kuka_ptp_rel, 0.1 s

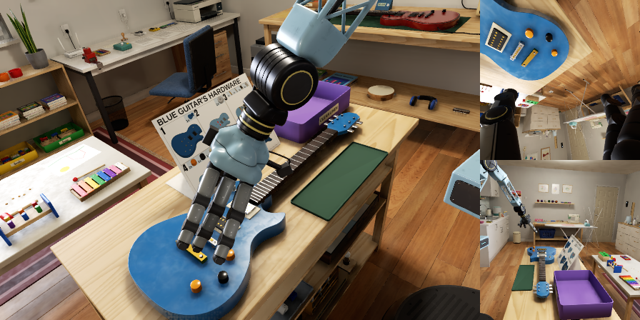R joints -44 24 18 116 -22 5 -63, 416 637 281, 23 54 -81, -81 57 15, 152, tips 0 -93 175, 30 124 157, 0 91 178, -30 125 157. Torso joints 564. Camera -12 812 698, 70 -43 -57, -59 -80 -12

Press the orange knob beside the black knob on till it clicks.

END
